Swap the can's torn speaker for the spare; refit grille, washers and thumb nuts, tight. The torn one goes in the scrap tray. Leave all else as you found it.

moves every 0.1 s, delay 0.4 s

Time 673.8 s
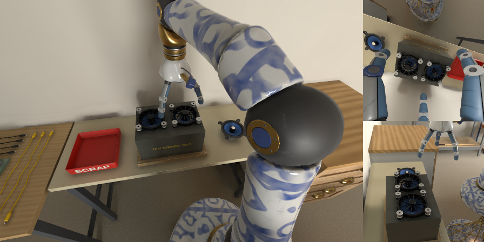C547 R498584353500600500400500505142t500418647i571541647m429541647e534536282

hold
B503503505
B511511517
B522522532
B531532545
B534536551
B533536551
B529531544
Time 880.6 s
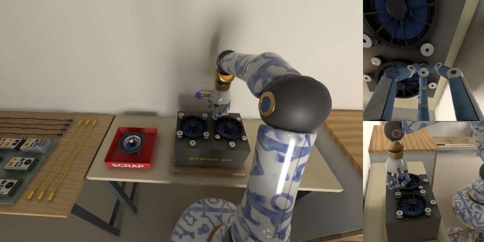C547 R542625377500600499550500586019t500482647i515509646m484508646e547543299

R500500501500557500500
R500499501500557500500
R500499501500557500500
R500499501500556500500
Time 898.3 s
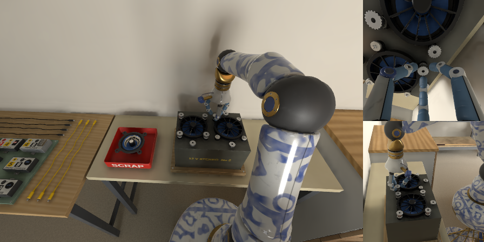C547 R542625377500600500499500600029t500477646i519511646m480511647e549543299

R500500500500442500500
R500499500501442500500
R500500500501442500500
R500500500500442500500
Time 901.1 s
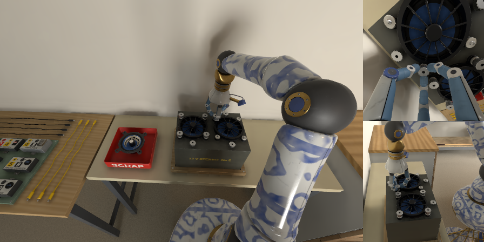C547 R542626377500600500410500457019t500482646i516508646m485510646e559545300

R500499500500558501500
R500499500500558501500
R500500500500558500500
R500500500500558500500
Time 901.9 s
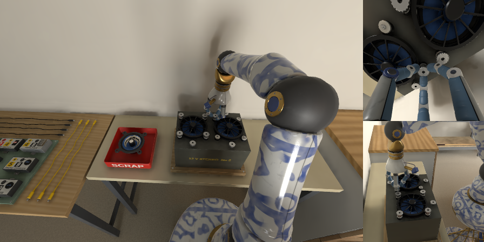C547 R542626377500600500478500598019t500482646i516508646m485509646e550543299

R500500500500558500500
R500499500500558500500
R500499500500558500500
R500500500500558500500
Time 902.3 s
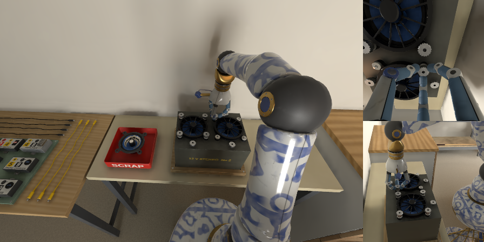C547 R542626377500600500559500581019t500482646i515509646m484508646e547543299

R500500500500558500500
R500499500500558500500
R500499500500558500500
R500500500500557500500
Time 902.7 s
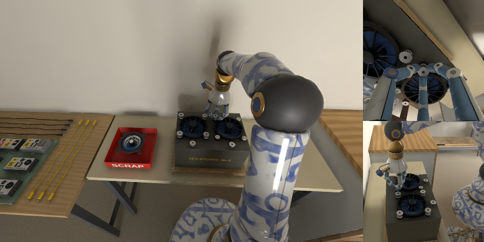C547 R542626377500600500600500509019t500482646i515509646m484508646e544543299

R500500500500551500500
R500499500500542500500
R500499500500524500500
R500499500500509500500
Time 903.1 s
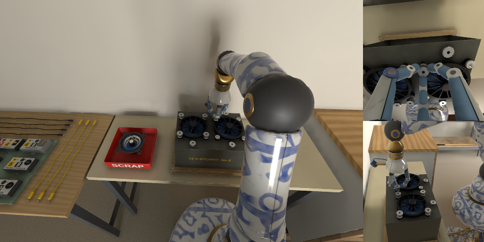C547 R542626377500600500573500431019t500482646i515509646m484508646e540542299

hold
hold
R500499500500499500500t500507496i491495495m509495495
R500498500500497500500t500503499i497498499m503498499
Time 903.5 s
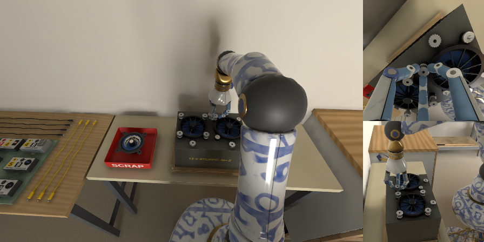C547 R542626377500600500531500405019t500482646i515509646m484508646e538543299

R500498500500490500500t500499500i501500500m499500500
R500498500500480500500t500499500i501501500m499500500
R500498500500463500500t500498500i501501500m499501500
R500499500500448500500t500498500i502501500m499501500
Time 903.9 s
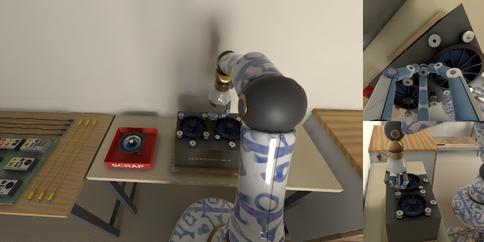C547 R542626377500600500532500405020t500482646i515509646m484509646e538543299

R500500500501441500500
R500500500500439500500m498501500
R500500500500439500500
R500500500500439500500t500499500i501500500m499501500e511501500
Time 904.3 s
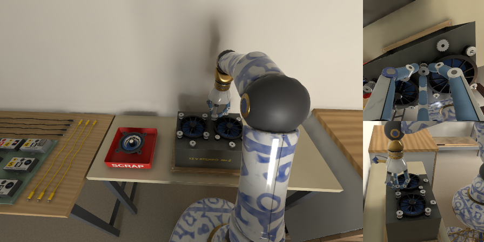C547 R542625377500600500567500425024t500480646i517510647m482509647e539542299

R501500500500439500500
R501499500500439500500t500499500m500501500
R500500500500439500500
R500500499500439500500i501501500
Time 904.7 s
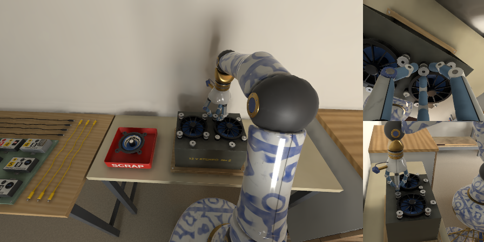C547 R542625377500600500600500504027t500479646i519511647m480510647e542542298

R500500500500439500500
R500500500500440500500
R500500500500439500500
R500500500500439500500
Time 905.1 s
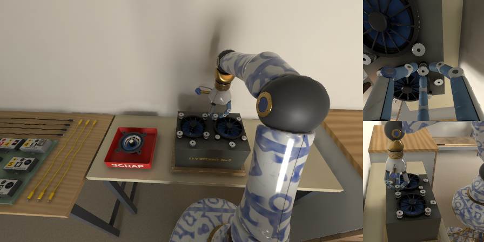C547 R542625377500600500559500581029t500478646i519511647m480511647e546543298

R500500500500439500500
R500499500500439500500e512502501
R500499500500439500500
R500500500500440500500
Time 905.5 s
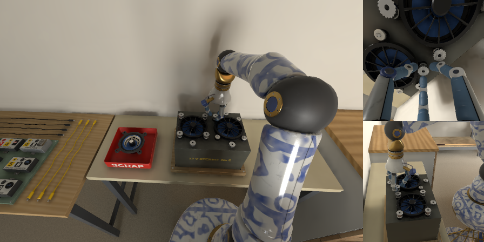C547 R542625377500600500475500597029t500478646i520512647m480511647e549543299

R500500500500439500500
R500500500500439500500
R501500500501439500500
R500500500501441500500
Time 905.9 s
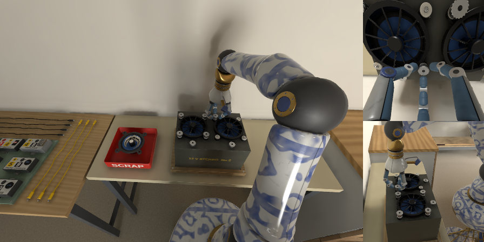C547 R541625377500600500409500541029t500478646i520512647m480511647e554544299

R500500499500448499500e513504502
R500500499500457499500
R500500500500475500500
hold
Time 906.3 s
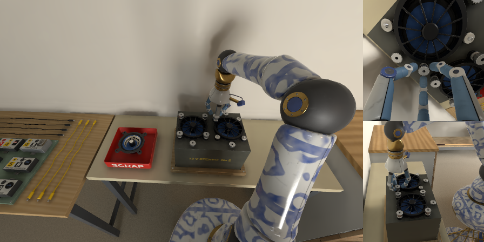C547 R542625377500600500411500455029t500478646i520512647m480511647e558545300

R500500500500499500500
hold
Rt500502501i497498500m503498500
Rt500504501i495497500m505497500
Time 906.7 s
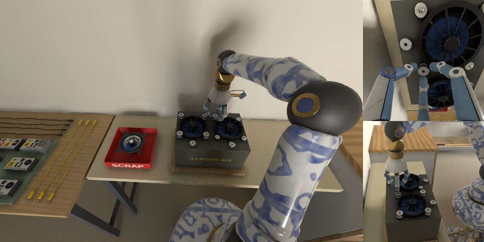C547 R542625377500600500443500418029t500478646i520512647m480511647e562547300

R500501500t500505500
R500502500500501500500t500506500i495497500m505497500
Rt500503498i497498498m504498498
R500502500500502500500t500507497i492495496m509495496
R500502500500503500500t500510494i487493492m514492492
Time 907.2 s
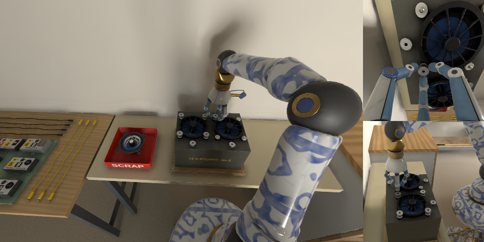C547 R542625377500600500444500417024t500480647i517510647m483510647e563547300

R500501500500509500500t500512495i485492492m515491492
R500500500500519500500t500511495
R500500500500535500500m514492492
R500500500500549500500t500509496i488494494m511492494
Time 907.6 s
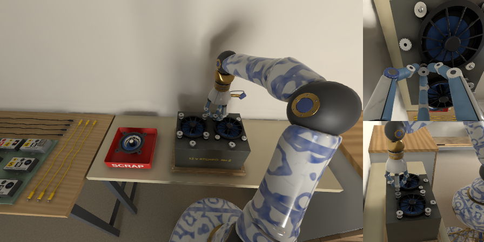C547 R542626377500600500442500418020t500482647i516509647m484509647e562547300

R500500500500556501500t500508497i489496495m509493495
R500500500500558501500t500509496i487495494m511492494
R500500500500558500500t500510495i485495493m512491493
R500500500499558500500t500511495i485494493
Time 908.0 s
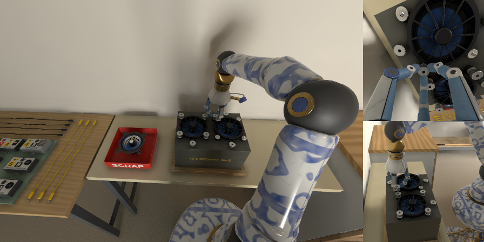C547 R541626377500600500422500438019t500482646i516508646m485509646e560546300

R500500500500558500500m512490493
R500500500500558500500
R500500500500558500500
R500500500500558500500
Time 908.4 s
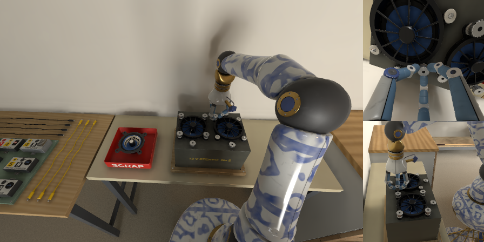C547 R542626377500600500404500526019t500482646i516508646m485509646e555544299

R500500500500558500500
R500500500500557500500
R500500500500557501500
R500500500500558501500
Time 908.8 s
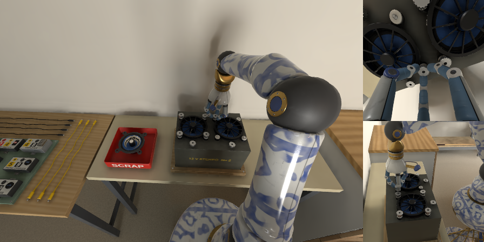C547 R542626377500600500456500590019t500482646i516508646m485509646e551543299

R500500500500558500500
R500500501500557500500i485495493
R500500501500551500500e497500500
R500500500500542500500
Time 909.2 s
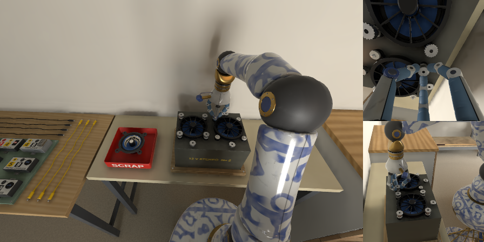C547 R542626377500600500537500593019t500482646i516508646m485509646e547543299

R500500500500525500500
R500500500500509500500
Rt500507497i489497496m509493495
Rt500508497i489497495m510492494
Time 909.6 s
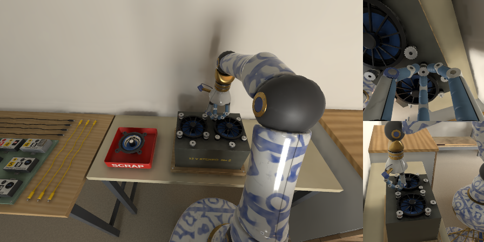C547 R542626377500600500592500540019t500482646i515509646m485509647e545543299

R500500501500503500500t500510496i486495494m512491493
R500500501500519500500t500511495i485494492m513490492
R500500500500538500500i485495493
R500500500500551500500
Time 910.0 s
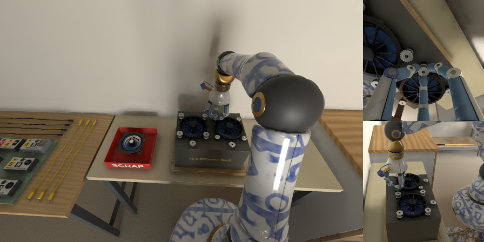C547 R542626377500600500596500526019t500482646i516509646m485509647e544543299

R500500500500556500500t500509496i488496494m511491493
R500499500500556500500t500507497i489498496m509492495
R500499500500551500500
R500500500500539500500m507490495
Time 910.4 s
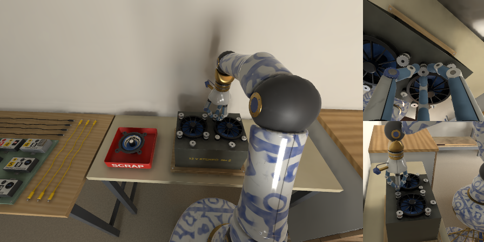C547 R542626377500600500599500490019t500482646i515509646m485509646e543542299

R500500500500527500500t500508497i487499495m507488495
R500500500500514500500t500509496i485499494m508486494
Rt500510496i483499493m509485493
R500500500500501500500t500511495m510484492
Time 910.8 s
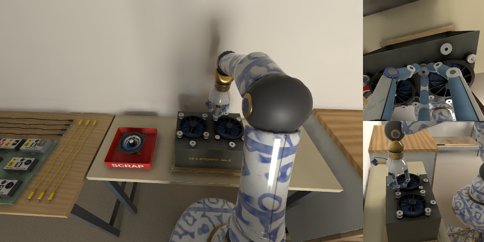C547 R542626377500600500570500429019t500482646i516508646m486511646e540542298

Ri483500493
R500500500500503500500
R500500500500515500500m509483492
R500500500500526500500
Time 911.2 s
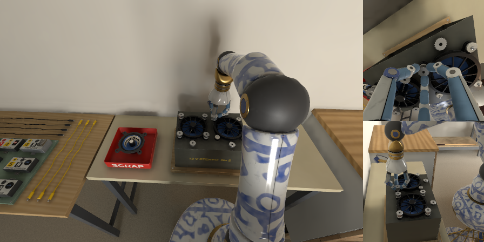C547 R542626377500600500551500414019t500482646i516507646m486511646e539542298

R500500500500520500500
R499500500500508500500i483502493m509482492
Ri486498494
R499499501
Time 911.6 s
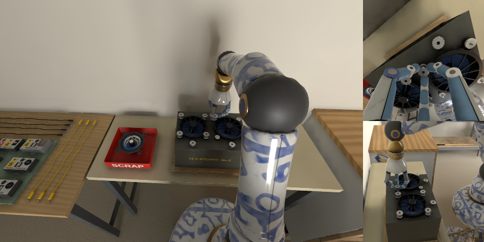C547 R542626377500600500538500408019t500482646i516507646m486511646e539542298

Ri488495494
hold
Rt500510496i490496495m508485493
Rt500504498i496498498m504494497
Rt500499500i500501500m499500500
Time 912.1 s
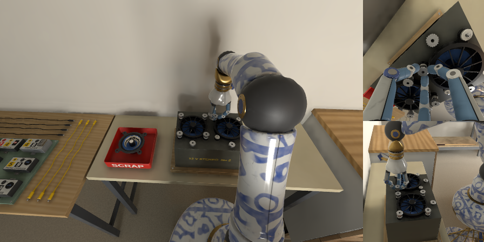C547 R542626377500600500527500404019t500482647i512511646m486511646e538542298

R499500501t500499500i501501500m498500500
Rt500498500i501501500m497500500
R499496500t500498500i501501500m497500500
R500491500t500495500i503503500m496501500
R501488499500496500500t500496500i505502500m496500500
R501489497500491500500i505500500m496499500
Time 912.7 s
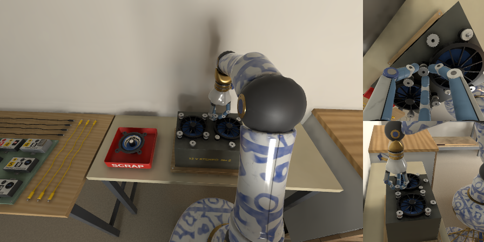C547 R542626377500600500527500404023t500481647i515512647m485513647e538543298

R502492494500479500500
R503496490500465500500
R505499485500454500500
R506500481500449500500
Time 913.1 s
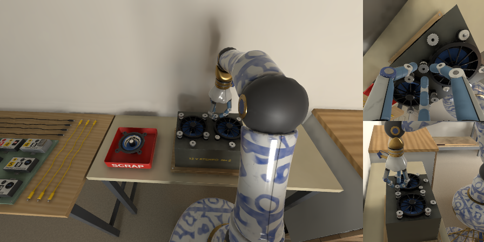C547 R542623377500600500530500405031t500476647i519514647m481513647e538542298

R508500475500447500500
R509500471500446500500
R510500468500446499500
R511500466499446499500
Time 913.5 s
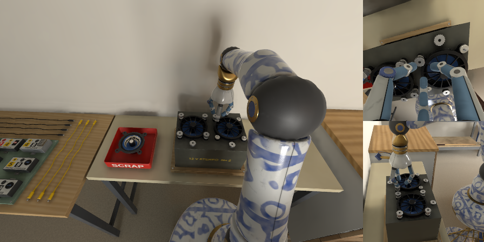C547 R543621373500600500568500427033t500476647i521513647m479512647e540540293

R511499466499446500500
R511499467499446500500
R509500470500446500500
R507500475500446500500
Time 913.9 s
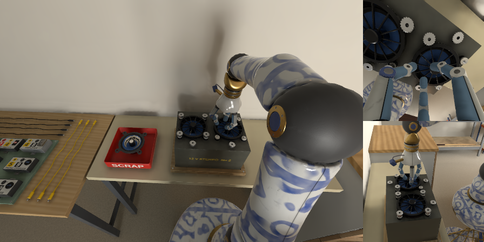C547 R547621360500600501600500506033t500476647i521513647m479512647e542536283

R506500480499448499500
R505500485499452499500
R503501490499464500500
R502503494499478500500
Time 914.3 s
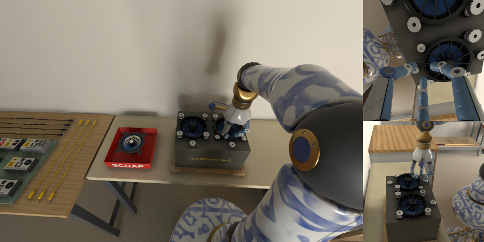C547 R551621346500600501566500575033t500476647i521513647m479512647e543533270

R501506498500489500500
R501509499500496500500
R500507500
hold
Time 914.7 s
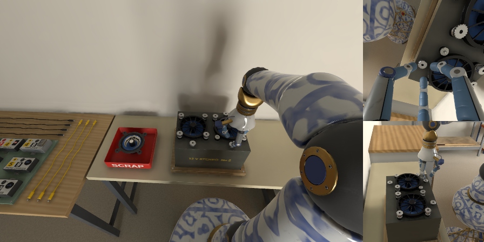C547 R553621341500600500512500599033t500476647i521513647m479512647e542532264

R500500500
hold
hold
hold
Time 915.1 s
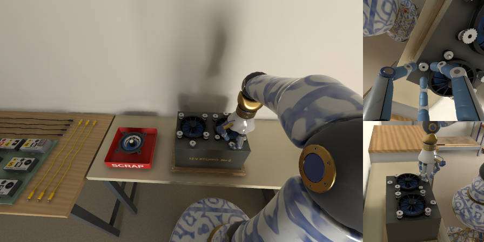C547 R553624340500600500505500600033t500476647i521513647m479512647e542533265

R500505500
R501511501
R501514501
R501512501
R501507500
hold
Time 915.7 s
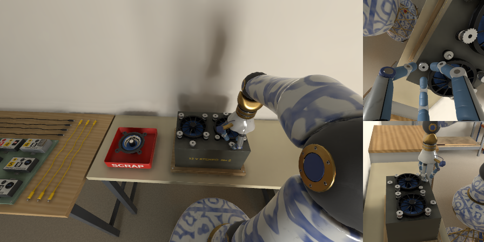C547 R553625340500600500506500600033t500476647i521513647m479512647e542533265

hold
hold
Rt500505500i496497500m504497500
hold
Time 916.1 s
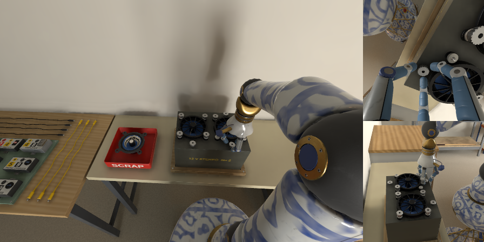C547 R554630340500600500505500600033t500476647i521513647m479512647e543533267

Rt500505500i496497500m504497500
Rt500505500i495497500m505497500
Rt500505500
R500500500500499500500t500501500i499499500m501500500
R500499500t500505498i494496497m506497497
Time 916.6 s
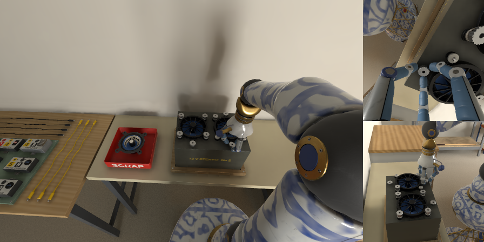C547 R554630340500600500506500600026t500479647i519511647m481511647e543533267

R500498500t500509495i489493493m511494493
R500493500t500512494i485491492m514492492
R500487500i486492492
R500479500500499500500
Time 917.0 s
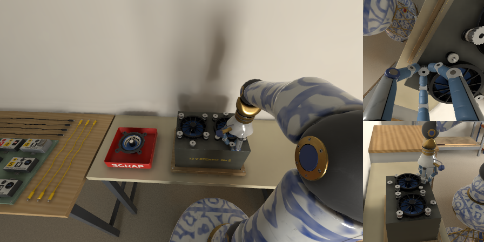C547 R554630340500600500505500600021t500482648i517510648m484509647e543533267

R501473501500496500500t500510495
R502477501500484500500
R504486502500471500500
R506494504500457500500
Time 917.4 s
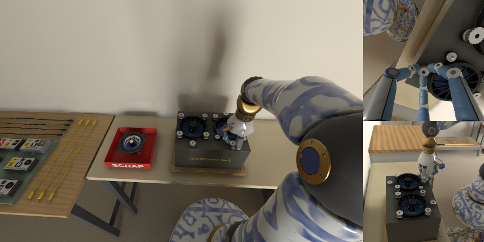C547 R554627340500600500505500600019t500483646i515509646m485509646e543533266

R508498505500447499500
R511500506500443499500
R513500507500442499500
R515500509500442500500
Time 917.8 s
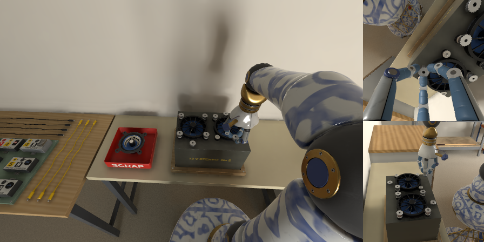C547 R554618341500600500482500598019t500483646i515509646m485509646e542532264

R516500509500442500500
R515500508500443499500
R513500507501442499500
R510500506501443500500
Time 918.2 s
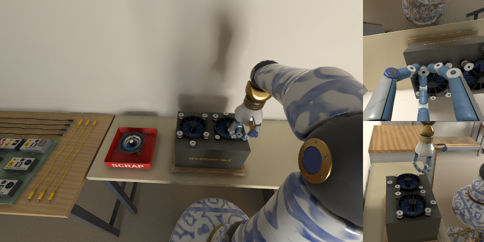C547 R558618343500600500424500565019t500483646i515509646m485509646e543533267

R508500505500446500500
R505499503500459499500
R503499502500473499500
R502500501501487500500
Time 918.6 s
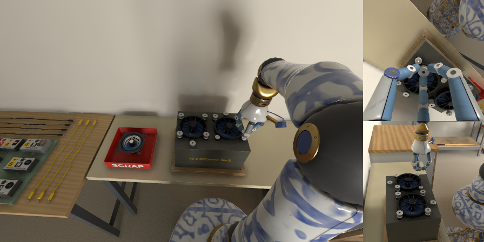C547 R565618347500600500403500476019t500483646i515509646m485509646e544533271

R501500500501495500500
hold
hold
hold
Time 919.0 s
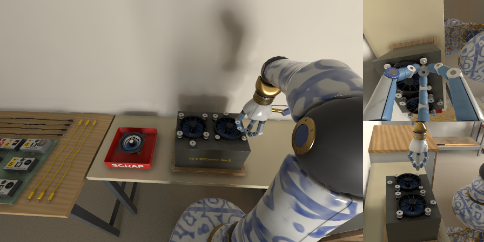C547 R567618348500600500435500424019t500483646i515509646m485509646e545534273

R500505500
R500511499i488491493
R500514499
R500513499
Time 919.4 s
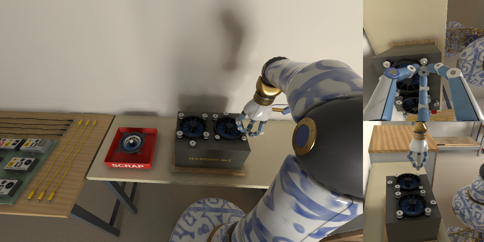C547 R568618348500600500438500421019t500483646i515509646m485509646e545534273

R500509500
R500506500
R500504500500501500500
R501503500500503500500
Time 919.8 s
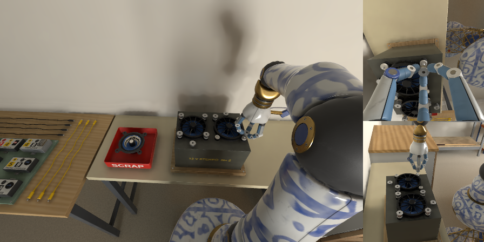C547 R568622348500600500438500422019t500483646i516509646m485509646e545534274

R501501500500511500500
R500500499500522500500
R500500499500537500500
R500500500499550500500
